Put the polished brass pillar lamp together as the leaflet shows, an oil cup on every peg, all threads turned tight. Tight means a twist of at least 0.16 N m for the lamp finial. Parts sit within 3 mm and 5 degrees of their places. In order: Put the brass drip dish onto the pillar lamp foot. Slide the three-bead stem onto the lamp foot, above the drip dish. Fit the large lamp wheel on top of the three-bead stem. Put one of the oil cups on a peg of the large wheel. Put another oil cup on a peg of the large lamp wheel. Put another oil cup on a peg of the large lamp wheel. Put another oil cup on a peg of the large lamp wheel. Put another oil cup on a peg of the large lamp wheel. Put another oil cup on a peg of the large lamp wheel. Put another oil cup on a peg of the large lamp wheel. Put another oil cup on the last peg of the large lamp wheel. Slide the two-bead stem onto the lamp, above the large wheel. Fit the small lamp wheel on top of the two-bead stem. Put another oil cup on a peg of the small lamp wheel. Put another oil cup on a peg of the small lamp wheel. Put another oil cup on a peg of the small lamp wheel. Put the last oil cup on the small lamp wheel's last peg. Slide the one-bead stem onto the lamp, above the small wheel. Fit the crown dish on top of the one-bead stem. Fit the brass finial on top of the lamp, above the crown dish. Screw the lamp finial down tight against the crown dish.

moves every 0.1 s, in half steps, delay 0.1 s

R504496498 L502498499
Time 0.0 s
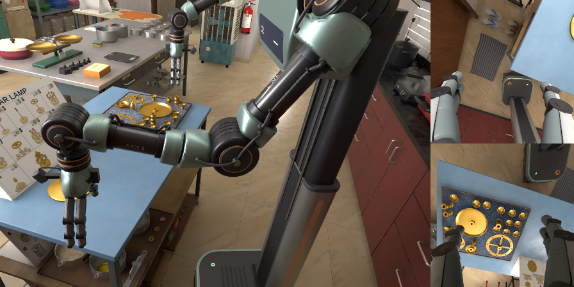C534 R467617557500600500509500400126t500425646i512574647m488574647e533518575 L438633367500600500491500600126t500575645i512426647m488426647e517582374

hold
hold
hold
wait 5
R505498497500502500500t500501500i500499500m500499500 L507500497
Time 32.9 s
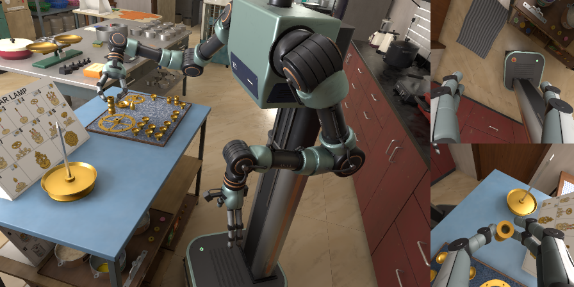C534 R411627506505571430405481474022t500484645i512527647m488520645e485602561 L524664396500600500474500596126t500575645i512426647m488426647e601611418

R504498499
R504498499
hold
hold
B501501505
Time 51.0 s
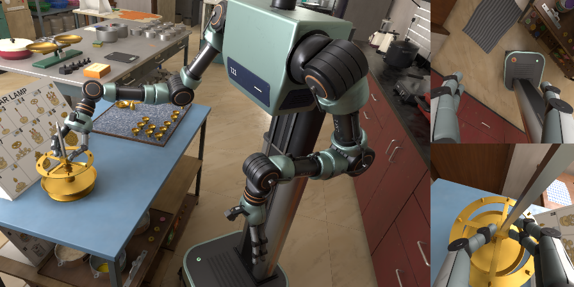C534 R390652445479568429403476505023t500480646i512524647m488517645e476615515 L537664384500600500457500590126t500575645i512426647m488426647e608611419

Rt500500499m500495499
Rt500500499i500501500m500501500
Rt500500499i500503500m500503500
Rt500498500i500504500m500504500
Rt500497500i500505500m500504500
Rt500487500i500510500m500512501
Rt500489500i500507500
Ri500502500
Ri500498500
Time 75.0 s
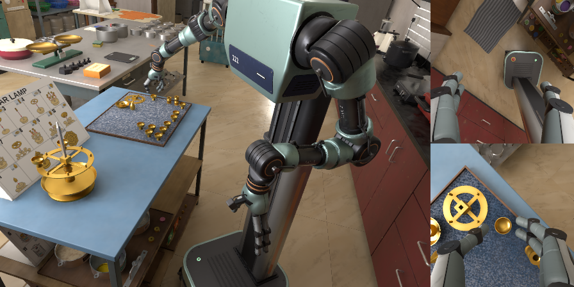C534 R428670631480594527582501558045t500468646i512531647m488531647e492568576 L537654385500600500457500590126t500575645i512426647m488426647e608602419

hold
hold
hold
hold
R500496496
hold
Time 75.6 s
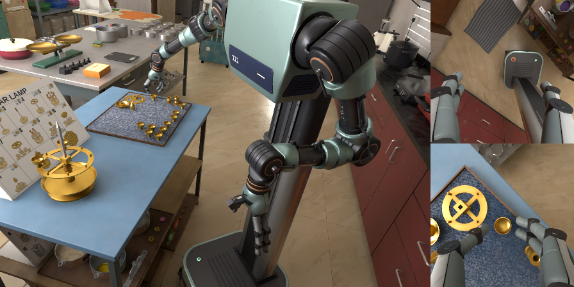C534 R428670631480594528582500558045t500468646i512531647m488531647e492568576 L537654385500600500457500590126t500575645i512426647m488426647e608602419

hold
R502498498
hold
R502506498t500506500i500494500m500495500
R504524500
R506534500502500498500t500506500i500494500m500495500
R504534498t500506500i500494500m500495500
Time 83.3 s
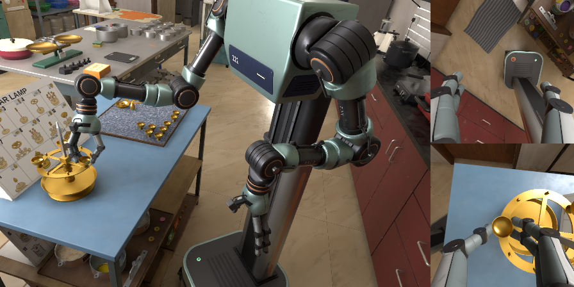C534 R408651440497594466400500509026t500477646i512522647m488519646e481608494 L537655384500600500457500590126t500575645i512426647m488426647e608602420

hold
hold
R502498500498498500500t500507498i500493498m500495498
R500498500498496500500t500502499i500498499m500498499
R500498502500496500500t500499500i500501500m500501500
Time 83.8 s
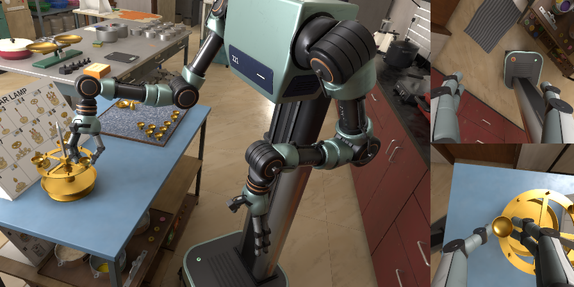C534 R408651440498594465400500507027t500476646i512523647m488519646e480608494 L537655384500600500457500590126t500575645i512426647m488426647e608602420

R502492502t500498500i500502500m500502500
R504470504t500497500i500503500m500504500
R505450514500502500500t500496500i500504500m500505500
R509466545502498500500t500494500i500507500m500509500
R515496579504488500500
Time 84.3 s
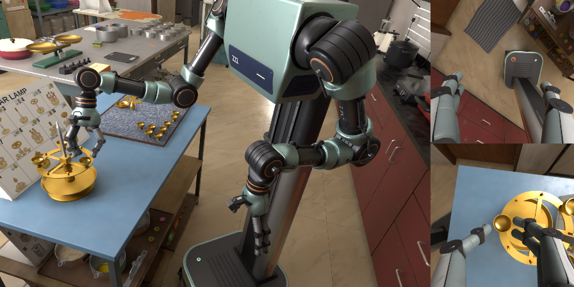C534 R408644444498594466400500506038t500471646i512528647m488525646e480608498 L537655384500600500457500590126t500575645i512426647m488426647e608602420

R519512607504480500500
R522520625504478500500
R525524627504476500500
R524522625504476500500
R522522625504478500500
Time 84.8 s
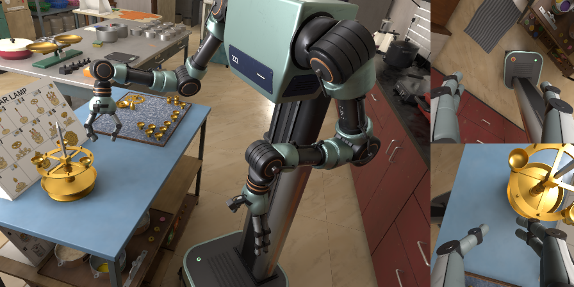C534 R414649477504595470401500485045t500468646i512531647m488530646e483606529 L537654385500600500457500590126t500575645i512426647m488426647e608602419

R523522627504476502500
R524522625504476502500
R525522627506478502500
R524522623504478502500
R524522623504476502500
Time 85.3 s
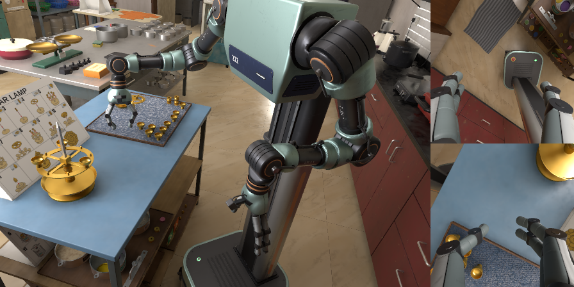C534 R421656512509596475407499464045t500468646i512531647m488530646e487589559 L537654385500600500457500590126t500575645i512426647m488426647e608602419

R524522625504476502500
R522522625504478502500
R522522617504478502500
R521524605504480502500
R515536571504488502500
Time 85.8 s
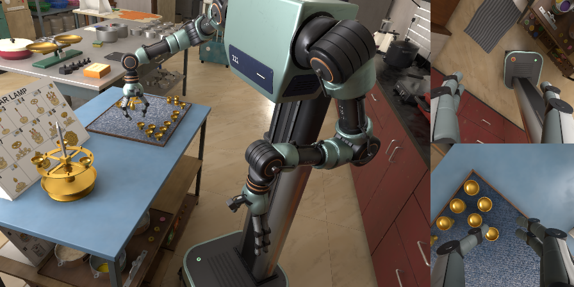C534 R427664547512598481417500444045t500468646i512531647m488530646e488570573 L537654385500600500457500590126t500575645i512426647m488426647e608602419

R508544534502494502500
R505530510
R502508500502500500500
hold
hold
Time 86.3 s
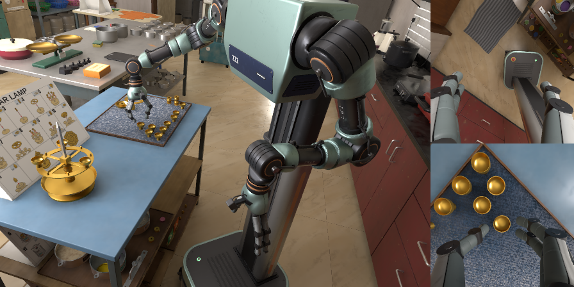C534 R427670550512598482418500443045t500468646i512531647m488530646e490576571 L537655385500600500457500590126t500575645i512426647m488426647e608602419

hold
hold
R502498496
hold
hold
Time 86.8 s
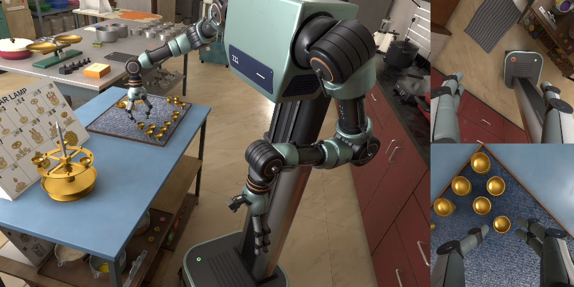C534 R427670549512598482418500443045t500468646i512531647m488530646e490576571 L537654385500600500457500590126t500575645i512426647m488426647e608602419

R502496498
hold
R502498500
R502508502t500505500i500494500m500496501
R504524506500498500500
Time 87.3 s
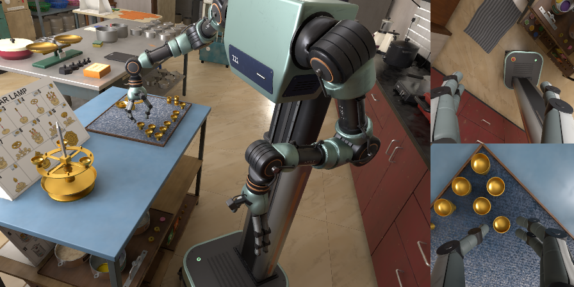C534 R427670550512598482418500443044t500469646i512530647m488530646e490577571 L537654385500600500457500590126t500575645i512426647m488426647e608602420

R506532504502498500500t500506500i500494500m500495500
R504532500t500506500i500494500m500494500
R502524500t500506500i500494500m500494500
Rt500506500i500494500m500494500
Rt500502499i500498499m500498499
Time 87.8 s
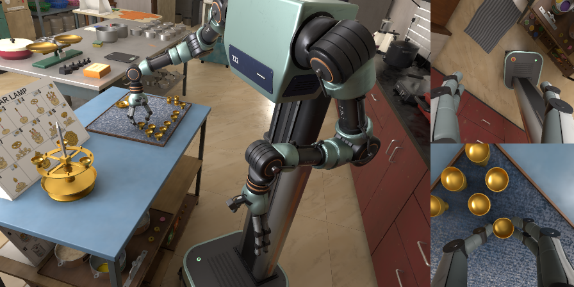C534 R428677551512598483418500442029t500477646i512523647m488523647e491583566 L537654385500600500457500590126t500575645i512426647m488426647e608602419

Rt500505498i500496498m500496498
Rt500509497i500494498m500494498
Ri500493498m500493498
Rt500509497m500493498
hold
R502498498
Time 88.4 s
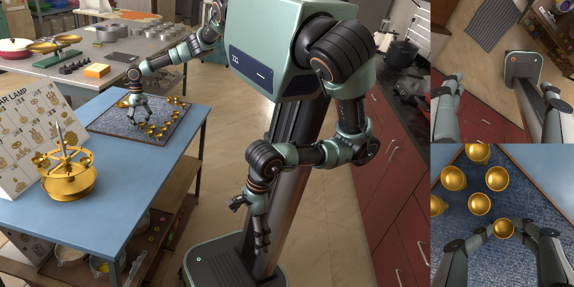C534 R428677551512598483418500442027t500478645i512522647m488523647e491583566 L537654385500600500457500590126t500575645i512426647m488426647e608602420

Ri500493498
hold
R500478498
R498444496
R488428475500508502500
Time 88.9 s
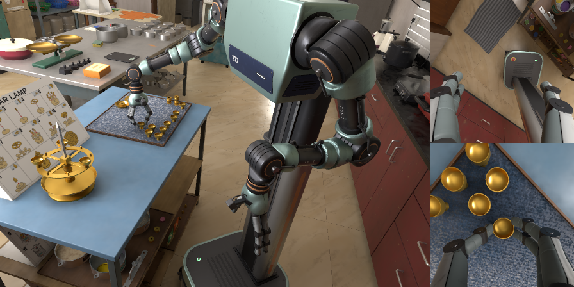C534 R428674550512598483418500442027t500478645i512522647m488523647e491578570 L537654385500600500457500590126t500575645i512426647m488426647e608602420

R472432442498520502500
R452444419498530502500
R437452404500538502500
R431460394504546504500
R429462393506550504500
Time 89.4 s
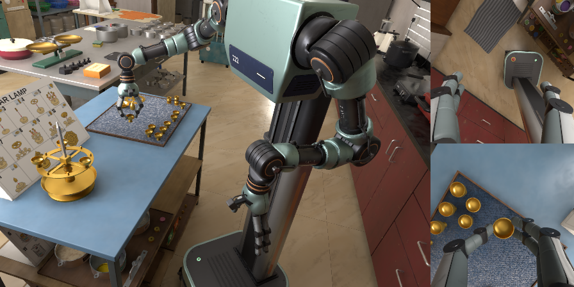C534 R414658529504598482405498469027t500478645i512522647m488523647e485583564 L537654385500600500457500590126t500575645i512426647m488426647e608602419

R429462391506554502500
R431462394504560502500
R427458393504566502500
R429460401502568500500
R429458401500570500500
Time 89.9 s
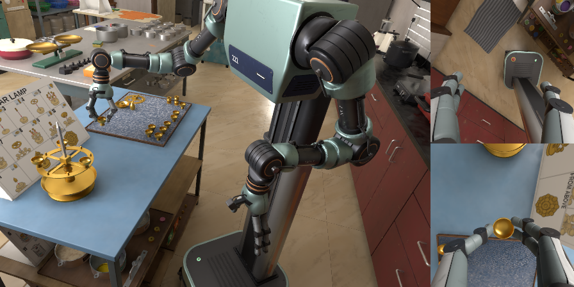C534 R395649502495599486402498521027t500478645i512522647m488523647e471598533 L537654385500600500457500590126t500575645i512426647m488426647e608602420

R431458404500570500500
R437460404500568500500
R445462397500566500500
R452464387500564500500
R464466376500562500500
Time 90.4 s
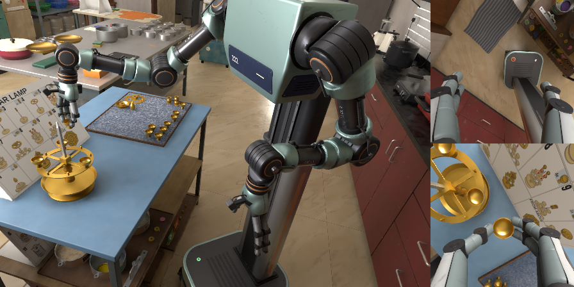C534 R377638475489599491435500576027t500478645i512522647m488523647e457592501 L537655384500600500457500590126t500575645i512426647m488426647e608602420

R477470369498556502500
R491476368496550506500
R507482367497548508500
R524490376497544508500
R539504399498542506500
